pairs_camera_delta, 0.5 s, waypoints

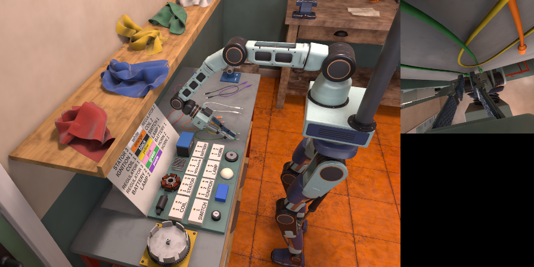R 137 9 1350, 83 56 7, 37 -62 69, 20. Base. Camera 1721, -3 -75 -66

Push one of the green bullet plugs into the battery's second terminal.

position x=+0 y=+2 z=+2 rotation rx=+0.3 ry=-0.4 rz=-0.2 grip=-15
